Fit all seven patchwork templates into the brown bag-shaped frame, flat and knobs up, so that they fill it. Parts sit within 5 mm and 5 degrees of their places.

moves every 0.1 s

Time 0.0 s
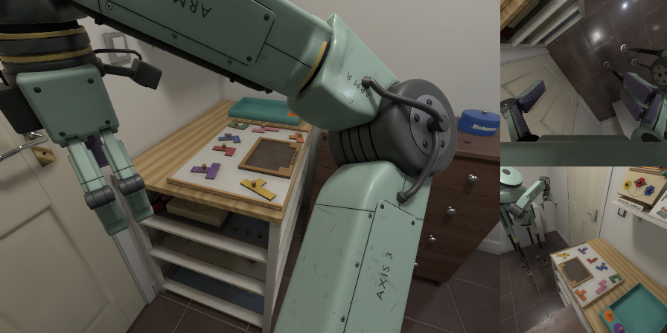C534 R456545304500600506562505422120e535528306

hold
hold
R502501502500499500500
R504503504500497500500e506502499
R506505506499495501500e510504497
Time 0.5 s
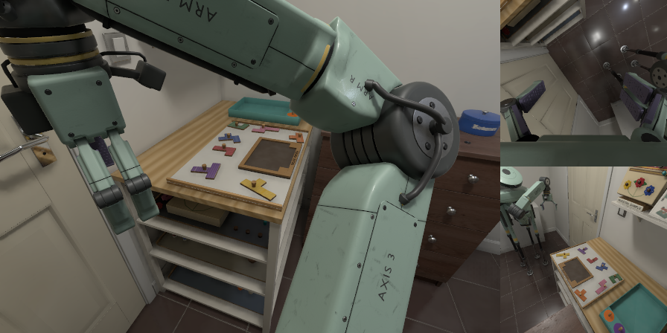C534 R458546305500600506565505424120e536528306

R508507508499493501500e513505496
R510509510499490502500e516507495
R513511512499488502500e520509494
R517513513499487503500e524511492
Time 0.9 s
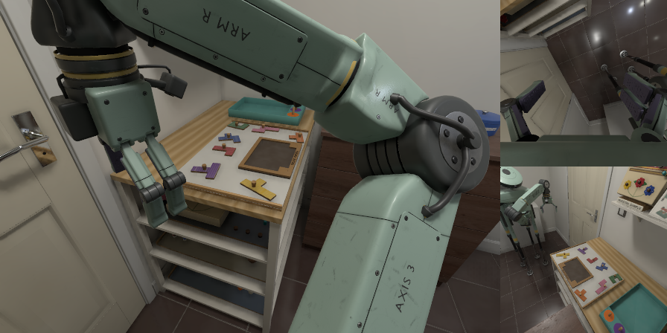C534 R462550310496600504575506434120e543531304

R519514514500486503500e526512489
R521515515500484503500e528513486
R523517515501482504500e530514483
R525518514502481505500e532515480
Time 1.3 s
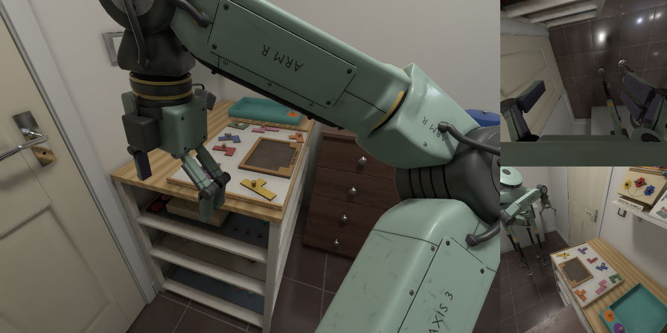C534 R472557316489599503588511455120e555537299

R527518513503480505500e532516477
R529518512504479505500e531517474
R530519511505478505500e532518470
R531520509506477505500e531519467
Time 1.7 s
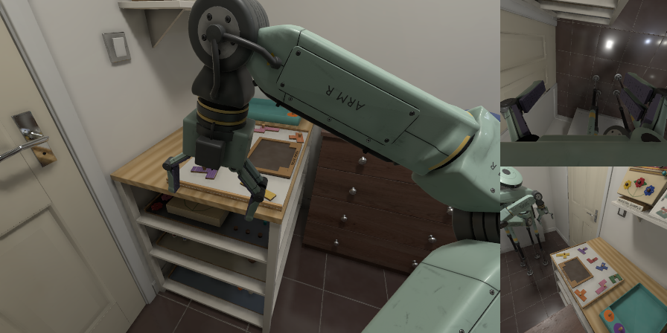C534 R484565321480598504597520485120e568544288

R531520506508477505500e529520464
R531518504509477505500e526520462
R531517503510477504500e524520460
R529517501511478503500e521519459
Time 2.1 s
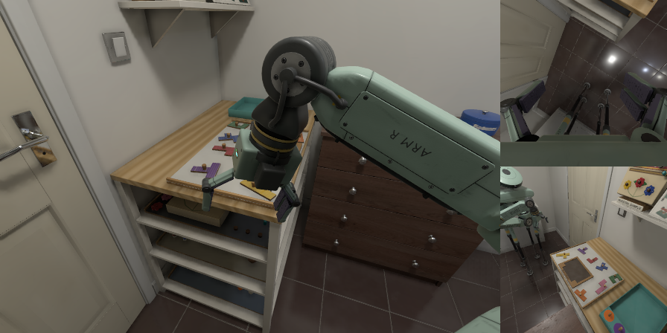C534 R497573323471595510594526520120e580553272

R528517499512479503500e518519458
R527515498513480502500e515519458
R525513497514481501500e512519459
R522512496513483500500e508516461
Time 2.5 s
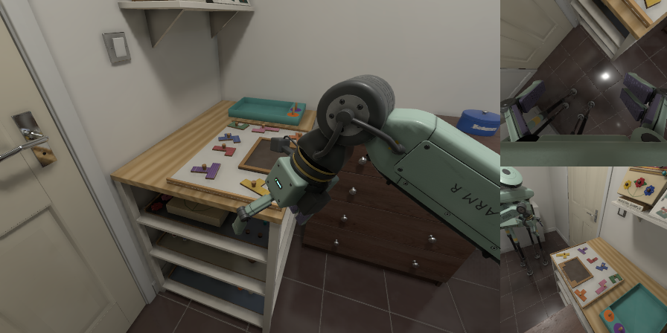C534 R508579322465592519583522551120e586562255

R520511496513484500500e506515461
R518510496512485499500e504514465
R516508495511487499500e502513469
R514507496511489498500e500511473
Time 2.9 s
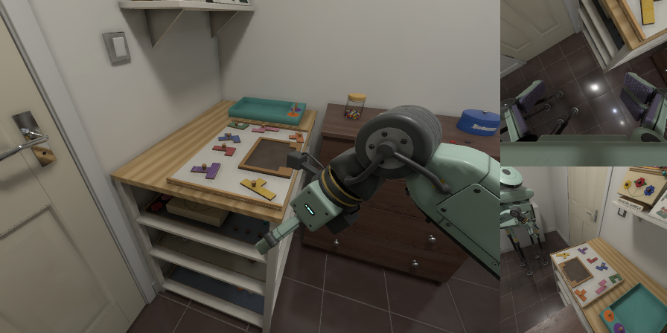C534 R515583320461588527571511569120e588568240

R512506496510490498500e500511475
R508505496507492499500e500510481
R507504497505494499500e499506485
R504502498504496499500e499503489
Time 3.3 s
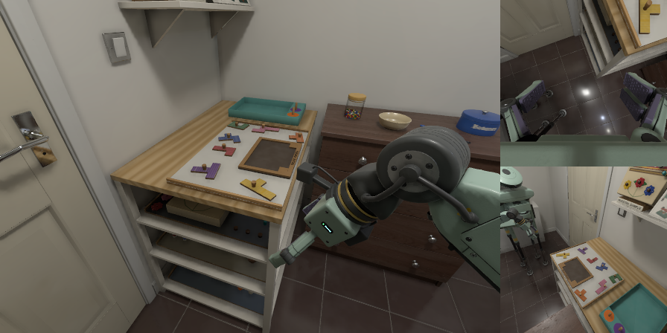C534 R518585319459586531564502577120e588572232

R503501499503498499500
hold
hold
hold
B503501500
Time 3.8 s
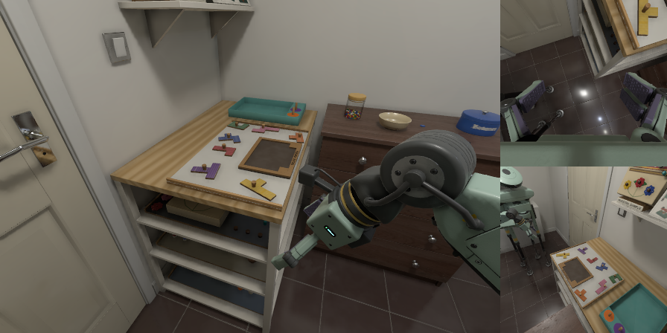C533 R519585318460585533563500578120e588572230

B510503500
B521506500
B533510500
B544513500
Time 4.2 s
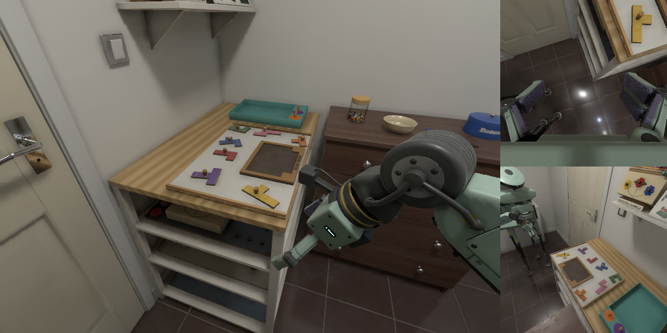C533 R519585318460585533563500578120e588573231

B551516500
B557518500
B562519500
B566520500
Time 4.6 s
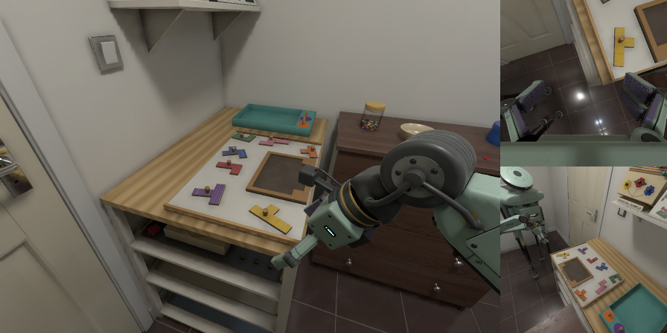C533 R519585318460585533563500578120e589572227

B566520500
B563519500
B559518500
B553516500
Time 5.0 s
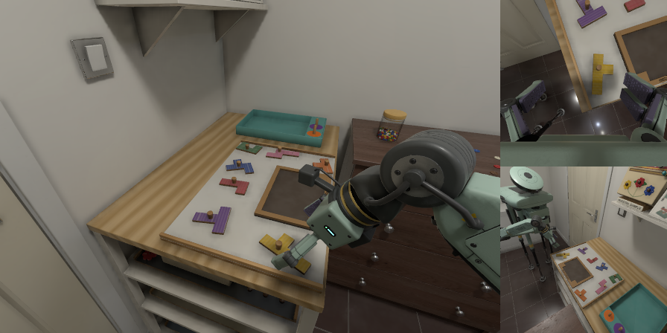C534 R519585318460586532563500578120e589572227

B546514500
B537511500
B526508500
B514504500
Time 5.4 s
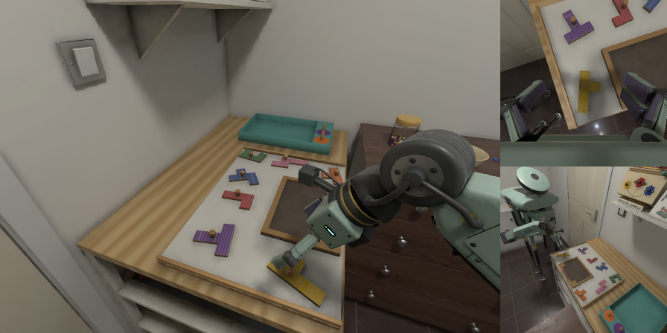C534 R519585318460586532563500578120e588572229

hold
hold
hold
hold
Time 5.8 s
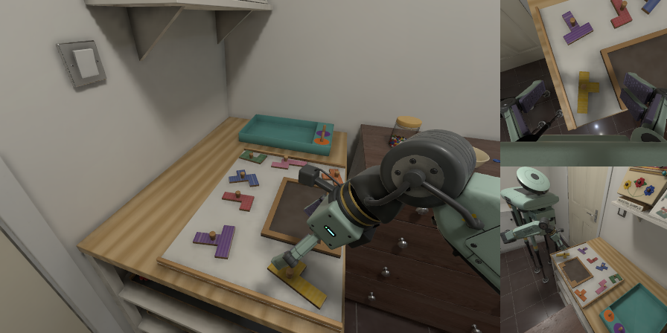C534 R519585318460585533563500578120e588572230

hold
hold
R500510500500500500460
R500522500500500500460
R500532499500500500460
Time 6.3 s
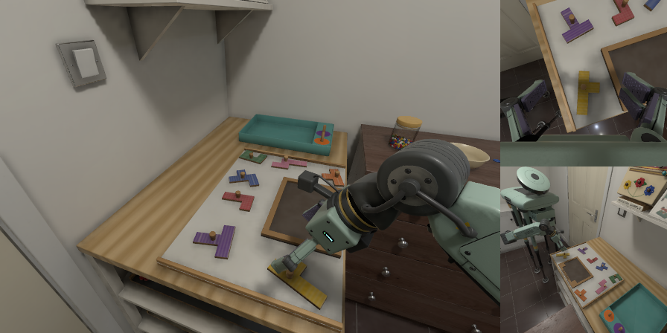C534 R519590318460585533563500578114e588575229

R500535499500500500460
R500530499500500500460
R500520500500500500460
R500509500500500500460
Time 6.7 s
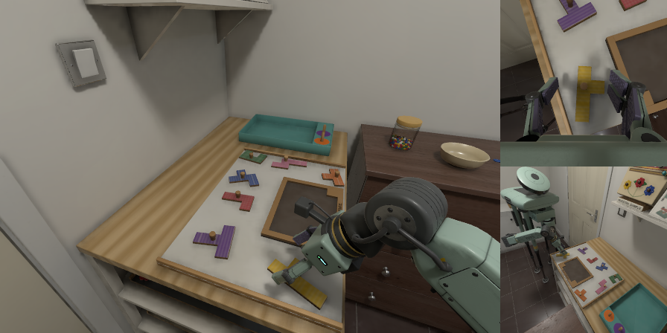C534 R519602318459585533563500578080e588583227

R500503500500500500460
R500500500500500500460
R500500500
hold
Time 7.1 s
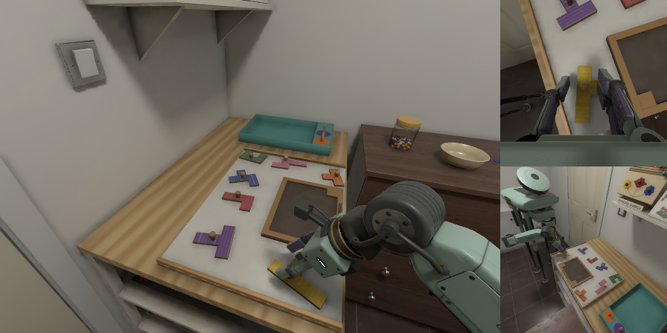C534 R519602318459585533563500578048e588583227

hold
hold
hold
R500508500
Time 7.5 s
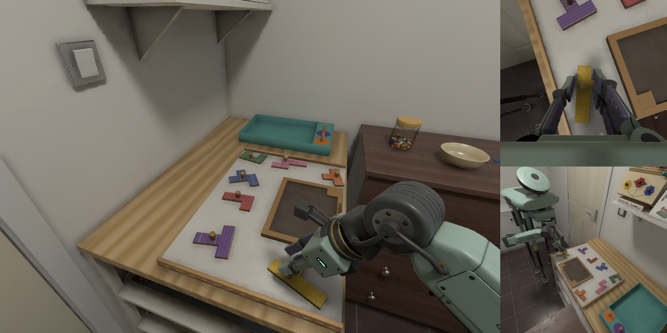C534 R519602318459585532563500578031e588583227

R501515499499500499500
R501516499
R500511500
R500505500
